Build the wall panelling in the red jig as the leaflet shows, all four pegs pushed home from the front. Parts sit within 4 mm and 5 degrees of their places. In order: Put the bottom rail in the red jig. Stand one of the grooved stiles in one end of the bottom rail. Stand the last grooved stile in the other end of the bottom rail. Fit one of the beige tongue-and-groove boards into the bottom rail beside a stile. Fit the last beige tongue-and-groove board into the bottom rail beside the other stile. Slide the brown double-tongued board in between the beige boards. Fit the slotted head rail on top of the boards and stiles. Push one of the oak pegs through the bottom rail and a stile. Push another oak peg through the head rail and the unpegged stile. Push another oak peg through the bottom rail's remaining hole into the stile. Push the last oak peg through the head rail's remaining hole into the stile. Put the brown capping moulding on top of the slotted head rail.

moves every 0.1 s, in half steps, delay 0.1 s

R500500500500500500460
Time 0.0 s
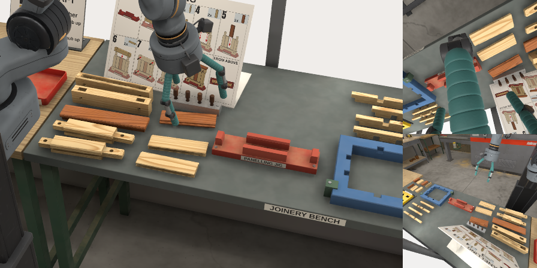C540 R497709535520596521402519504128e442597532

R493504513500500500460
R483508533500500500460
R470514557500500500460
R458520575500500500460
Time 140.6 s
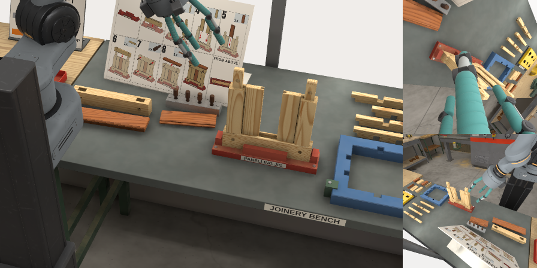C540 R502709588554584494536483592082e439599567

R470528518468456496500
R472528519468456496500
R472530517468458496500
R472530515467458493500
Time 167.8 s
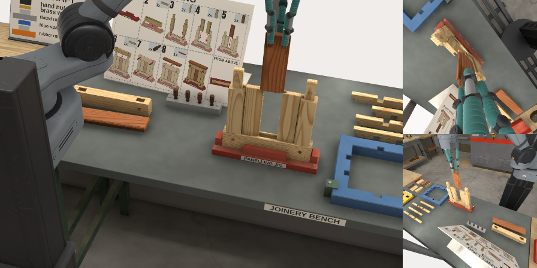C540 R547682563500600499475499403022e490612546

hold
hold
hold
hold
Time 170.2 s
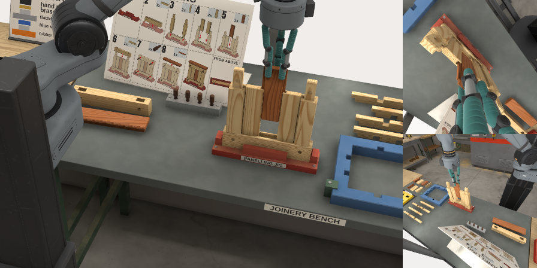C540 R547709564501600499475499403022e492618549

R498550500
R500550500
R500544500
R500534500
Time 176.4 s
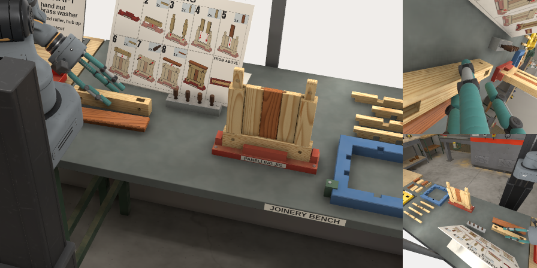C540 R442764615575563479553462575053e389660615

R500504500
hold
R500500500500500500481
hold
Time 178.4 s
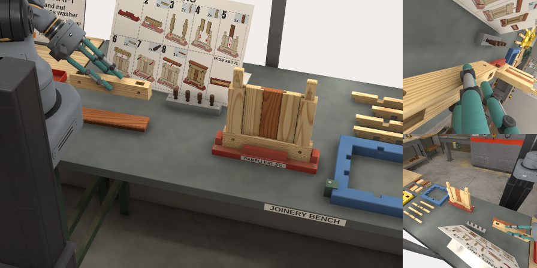C540 R443748615575563480553462576036e390645613

R535418481
R546414475
R555416472
R561422470
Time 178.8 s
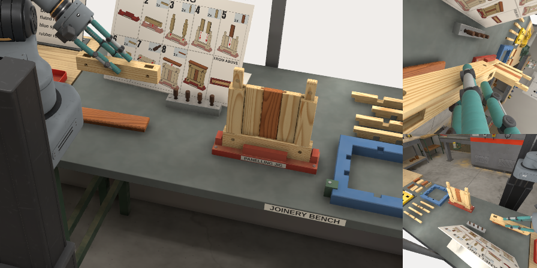C540 R451732610574564480553462576036e396631608

R566426467
R570430465
R573434464
R573438464e544454446
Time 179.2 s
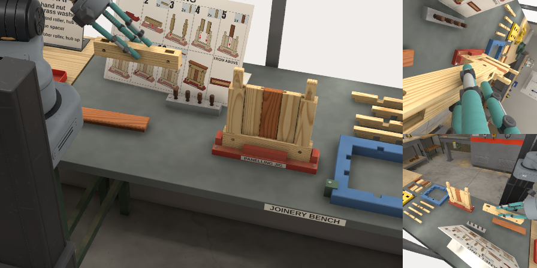C540 R467714602574564480553462576036e410613595

R575440464e540458443
R575444462
R579448461
R582450460
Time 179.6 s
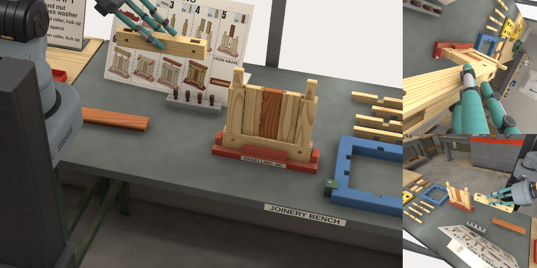C540 R482704595574564479553462575036e417605585

R582452458
R582454460
R584458458
R586462458
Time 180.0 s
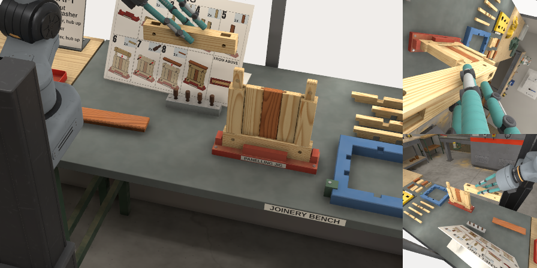C540 R500693586574564479554462575036e427599573

R588466459
R588472457
R591480455
R593492456
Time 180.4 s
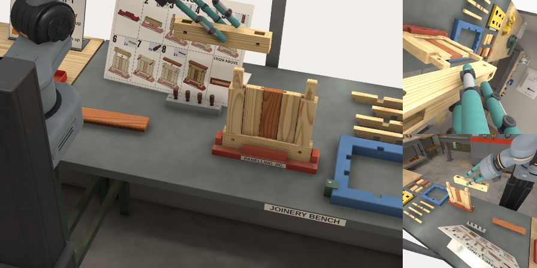C540 R520687577574564479554462575036e435597564

R590506457
R577528463
R561546472
R538548483
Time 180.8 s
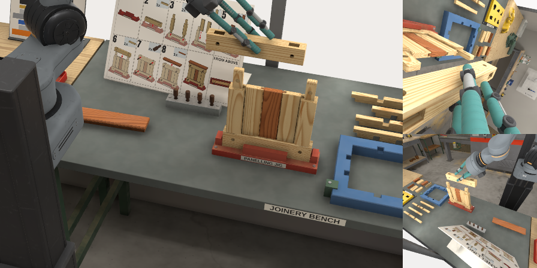C540 R539690568574564479554462575036e449599561

R518540493
R504522501
R498508502
hold
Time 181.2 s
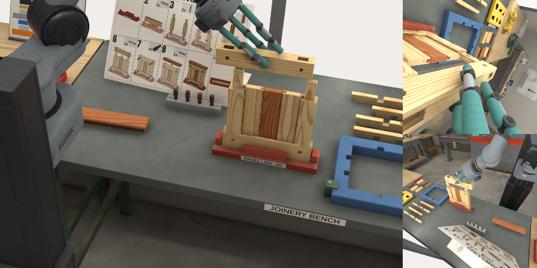C540 R543697567575563479553462575036e458603563

R498500500
hold
R504500499
R509502498
R511502496
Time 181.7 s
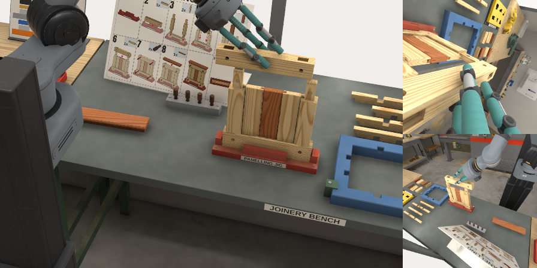C540 R543698566574564479554462575036e459603563

R511500496
R511500498500498500500
R511502498
R511502496
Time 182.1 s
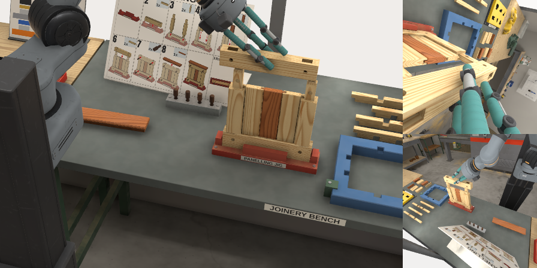C540 R546698566574564480553462576036e460603562

R511502496
R511502496
R511502498
R509502498
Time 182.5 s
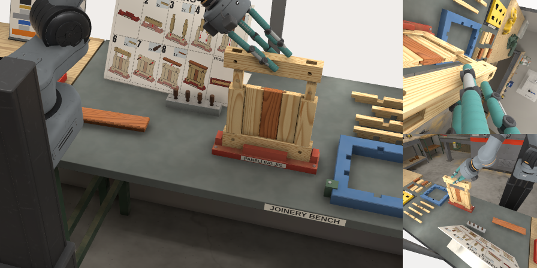C540 R548699565574564480553462576036e462604562

R509504498
R504506499
R502510500
R500512500
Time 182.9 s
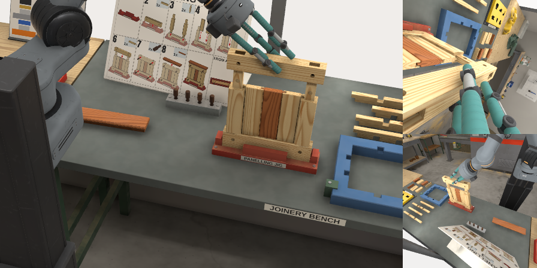C540 R550700565575564480553462576036e464605562

R500510500
R498510500
R498510500
R500512500
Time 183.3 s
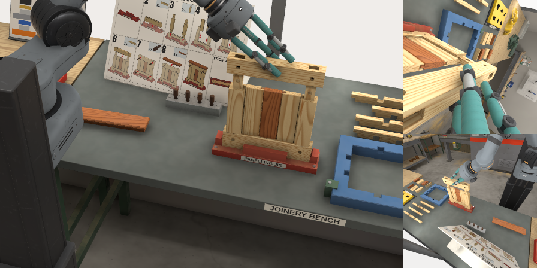C540 R550703565575563480553462576036e466607563

R500512500
R500510500
R498510500
R498512500
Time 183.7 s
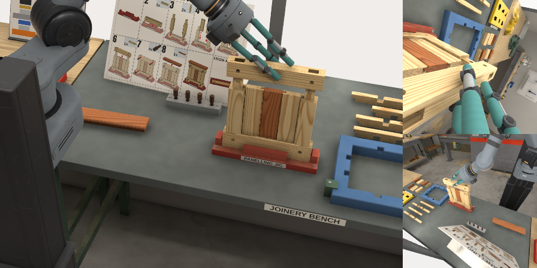C540 R550705565575564480553462576036e467608564

R500512500
R500510500
R500510500
R498510500
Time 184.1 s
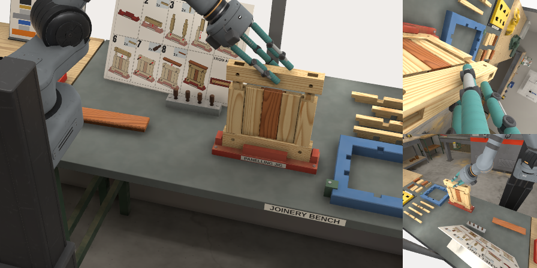C540 R550708565575564480553462576036e469609565

R500510500
R500510500
R500512500
R498512500
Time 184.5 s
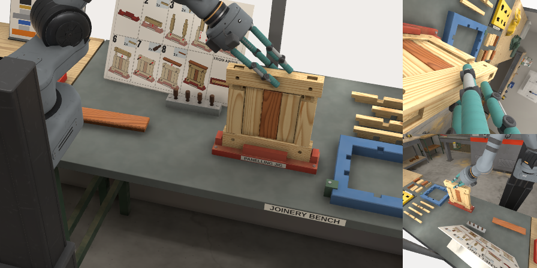C540 R550711565575564480553462576036e471611566

R498510500
R500510500
R500510500
R500512500
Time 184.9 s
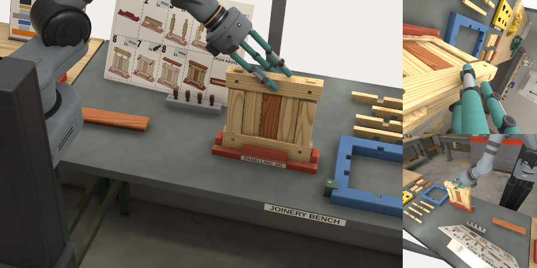C540 R550713565575563480553462576036e472612566

R500510500
hold
hold
R500500500500500500500
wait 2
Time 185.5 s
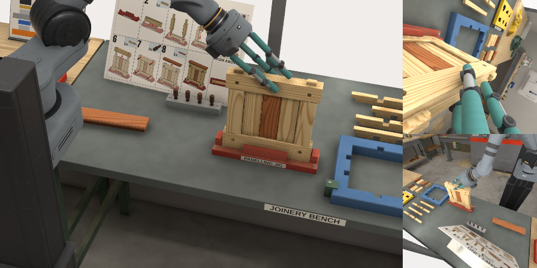C540 R550714565575563480553462576036e473613567

hold
R500500500500500500512
hold
hold
hold
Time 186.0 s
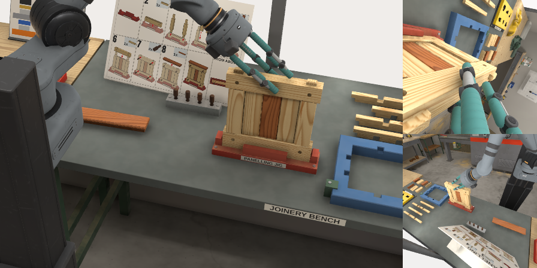C540 R550714565575563480553462576049e473613567

hold
hold
R500478500
R498452502500500502481
R485434513
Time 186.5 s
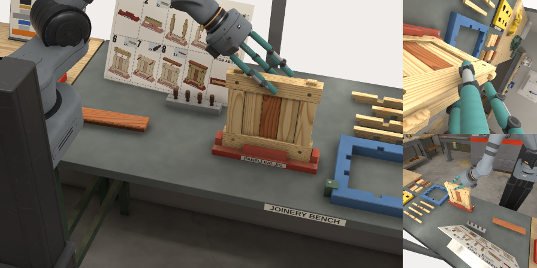C540 R550712565575563480553462576049e471612566

R471430531502500502500
R452460555501500504500
R438500573
R433532578499500504500
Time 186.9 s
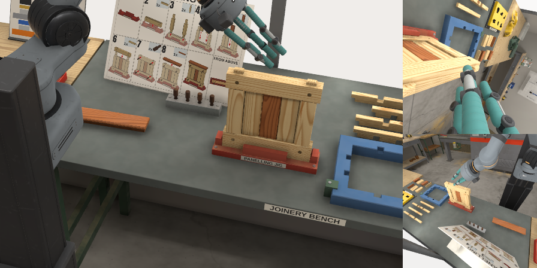C540 R543699571573565481553462576030e460604565

R436546575501500504500
R439554569
R441560568502500502500
R444566566501500504500
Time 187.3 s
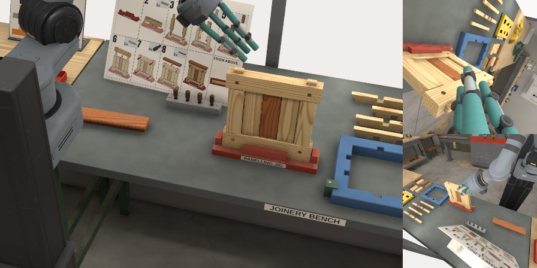C540 R529708587572567481554463576030e454609578

R448570563503500505500
R451574559
R454578554502500502500
R457584552501498504500
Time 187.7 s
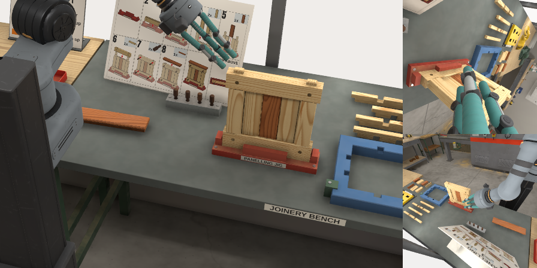C540 R518723601570568481555464575030e451620592

R464588546
R472590537503498505500
R480588527
R491570516
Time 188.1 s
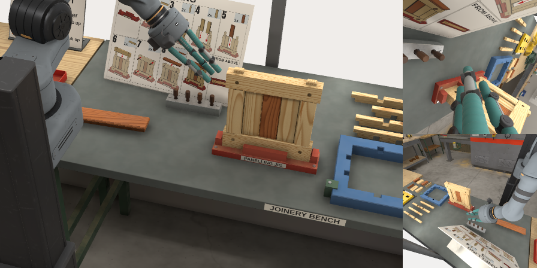C540 R509745611569570482556465575030e448640606

R498548508
R502524502
hold
hold
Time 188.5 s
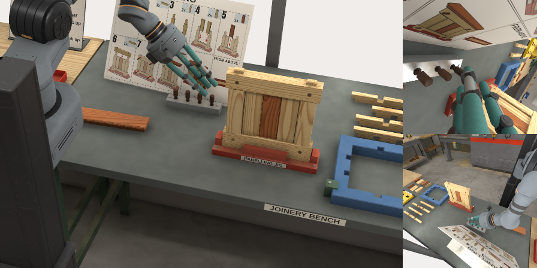C540 R508754613569570482556465575030e449646608

hold
R509506498
R517516495500502502500
R517522495
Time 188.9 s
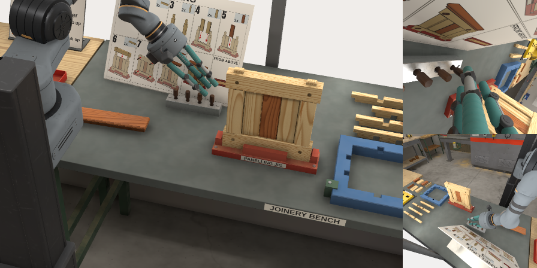C540 R509755612568571482556465575030e451648608

R511526496498500500500
R506524499
R504520499
R502512498
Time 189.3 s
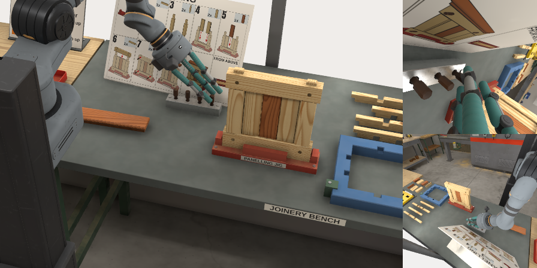C540 R512760612568571481557465575030e452652608

hold
hold
R500500500500500500485
R500500500
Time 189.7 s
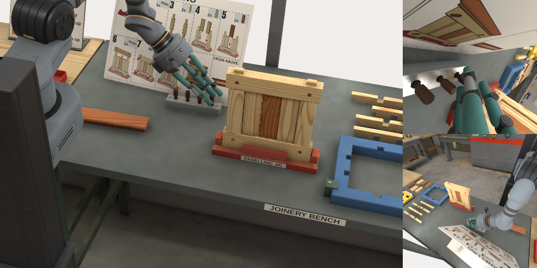C540 R512761612568571481557465575030e453653608

hold
hold
hold
hold
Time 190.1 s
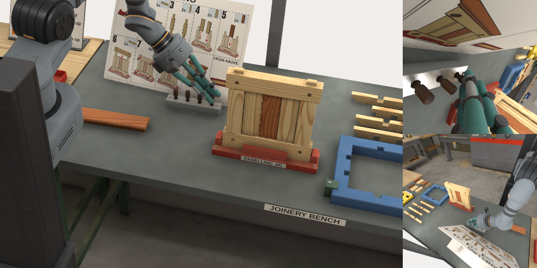C540 R512761612568571481557465575016e453653608

R500496500
R500480500
R500462500
R500452500
R500454500
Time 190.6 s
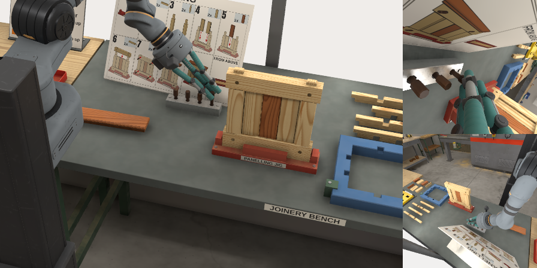C540 R512756612568571481556465575016e452647607

R500474500
hold
R500500500
hold
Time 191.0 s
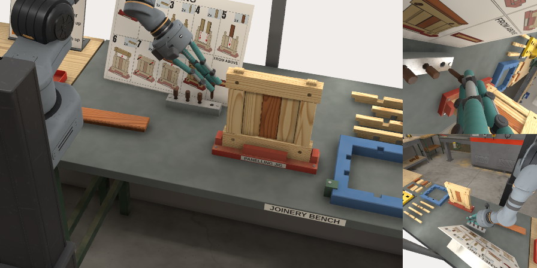C540 R512751612568571481557465575016e452644606

R500496500
R500480500
R500460500
R500436498
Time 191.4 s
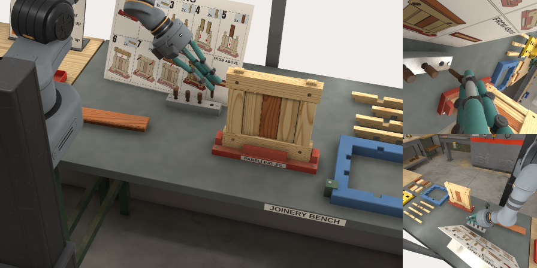C540 R512749612568571481557465575016e451642606

R500420498
R500412498
R500410500
R500414500
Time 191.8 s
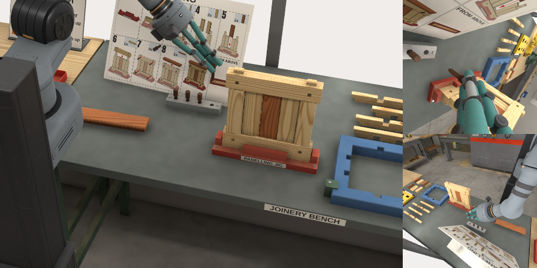C540 R512733612568571482556465575016e448628600

R500422500
R500442498
R502462500
R502482500
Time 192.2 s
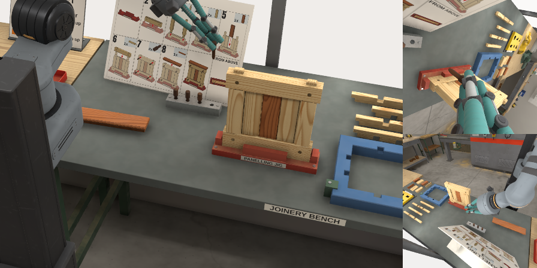C540 R512716612568571482557465575016e445617593

hold
R500500500
hold
hold
R500508500e496508499
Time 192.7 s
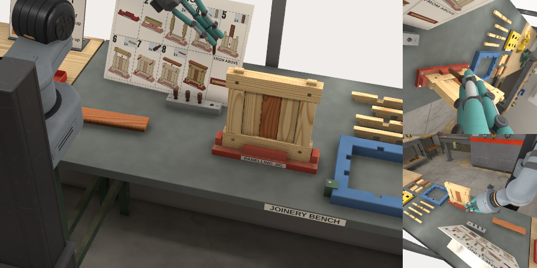C540 R512713612568571481557465575016e444616592

R500520500e496520499
R500532500e498532500
R500542502e500540502
R500552500e503546505
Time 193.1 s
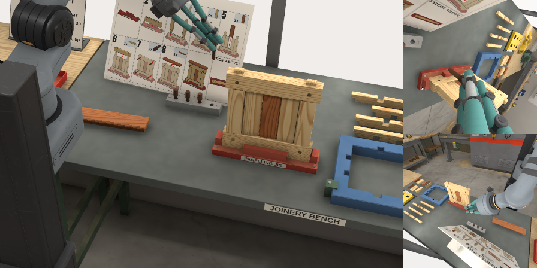C540 R512719612568571481557465575016e444620592

R500548500e502544502
R500542500e500540498
R500542500e500542498
R500546500e500544500
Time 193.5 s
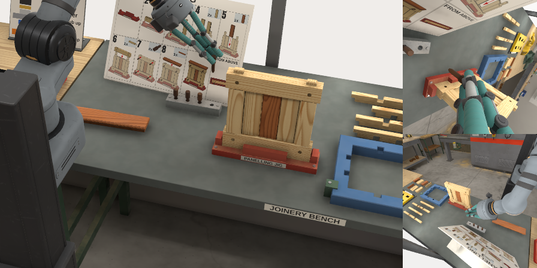C540 R512731612568571481557465575016e444632593

R502542500e498542500
R500538500e498538498
R500540500e500538498
R500540500e500540498
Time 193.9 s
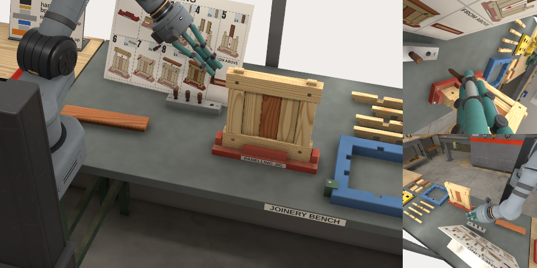C540 R512740612568571481557465575016e444642593

R500542500e498542498
R500538500e497540495
R500528500e497534493
R500516500e497518495
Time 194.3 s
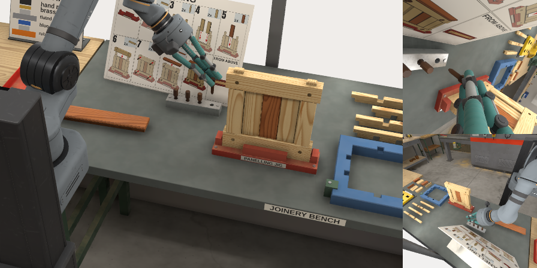C540 R512748612568571481557465575016e444650592

hold
hold
hold
hold
hold
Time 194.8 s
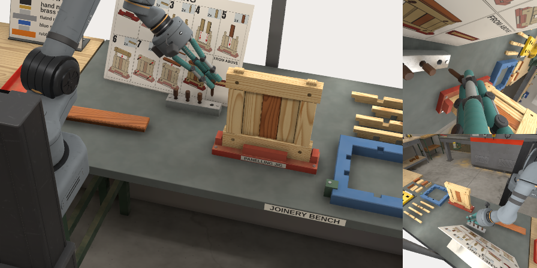C540 R512748612568571481557465575016e444651592

R496490481512504502500
R492480460524508505500
R489474443535514507500
R489476436543518511500
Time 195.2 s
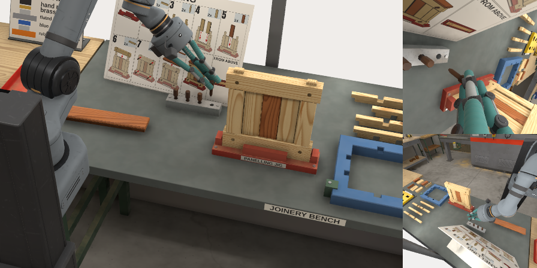C540 R511746606566574487560458568016e443646587

R490482439544518515500
R494486442543520517500
R495490444545522517500
R494492448545524519500
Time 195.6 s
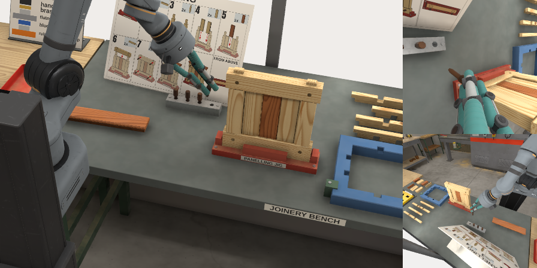C540 R509741591556583508575446537016e441633562

R494496450540524523500
R497498453540522524500e499492453
R499500453539522526500e508496459
R499500457538524526500e523498460
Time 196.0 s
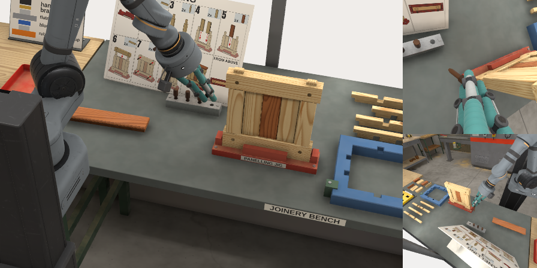C540 R508740581543586526588454507016e441630551

R499502453534524532500e533502460
R501502455534522532500e541506461
R499504455534524533500e554508458
R499504457532524535500e561508453
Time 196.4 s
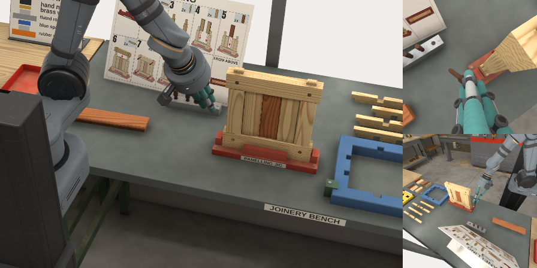C540 R508740571529586542596478480016e449631542

R501504457529522537500e568512449
R502506460529520539500
R502506462528520541500
R502506462526520542500
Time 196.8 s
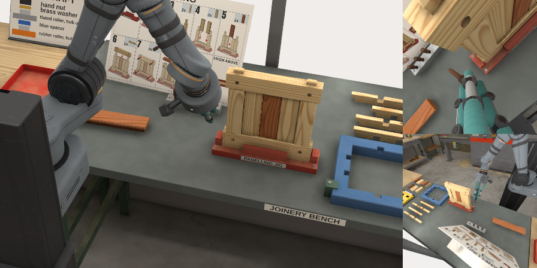C540 R508741562512581557592512463016e465634530

R504508460524520544500
R504510462522520543500
R504510462519518545500
R504510462517516546500
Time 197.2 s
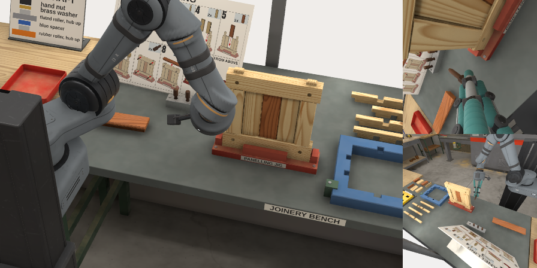C540 R509743554495572569576548455016e481641515

R508514463515516546500
R509516465515516548500
R509520467513514548500
R513526468511512547500
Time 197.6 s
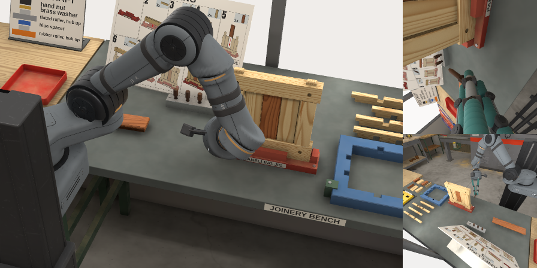C540 R510745547481561577551573455016e493649504

R524544474508510540500
R533562488506508532500
R535568519503504517500
R531564547
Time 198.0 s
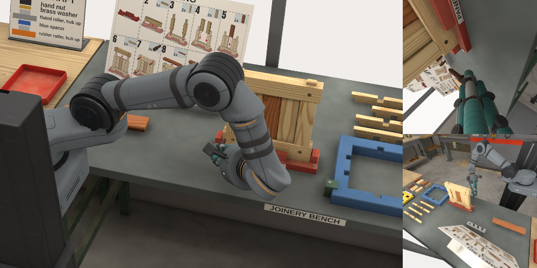C540 R517758544469549581525587457016e511671494

R522546551
R515528538
R509512518
hold
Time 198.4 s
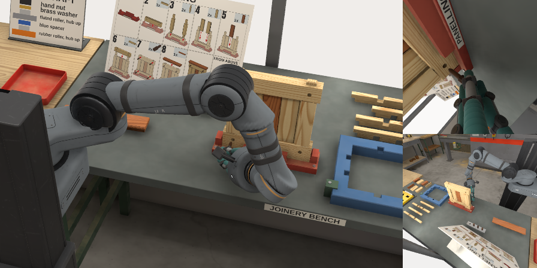C540 R520765552469549581526587457016e515677499

hold
hold
R502500502
R503500507
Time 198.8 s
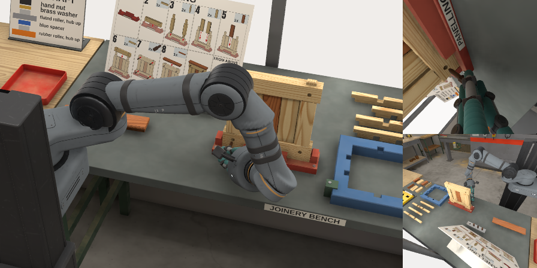C540 R520765552470550581526586457016e515677500

R504500511500502500500
R504500511
R504500511
R504500511
